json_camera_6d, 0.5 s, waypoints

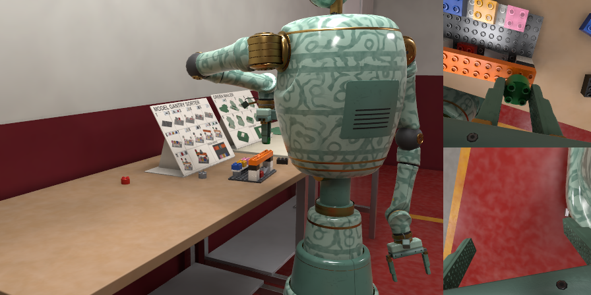R 679 455 1647, 22 98 -1, -98 22 1, 110. L 173 -34 1790, 1 98 18, 40 -16 90, 30. Base. Camera 1301, -1 -98 -19
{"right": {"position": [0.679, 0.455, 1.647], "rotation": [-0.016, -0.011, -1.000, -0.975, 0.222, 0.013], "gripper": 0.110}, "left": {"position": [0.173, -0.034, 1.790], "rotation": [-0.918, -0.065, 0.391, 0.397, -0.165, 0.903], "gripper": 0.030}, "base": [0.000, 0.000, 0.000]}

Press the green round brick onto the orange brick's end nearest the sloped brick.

{"right": {"position": [0.679, 0.455, 1.647], "rotation": [-0.016, -0.011, -1.000, -0.975, 0.222, 0.013], "gripper": 0.110}, "left": {"position": [0.181, -0.029, 1.798], "rotation": [-0.912, -0.069, 0.405, 0.410, -0.176, 0.895], "gripper": 0.018}, "base": [0.000, 0.000, 0.000]}
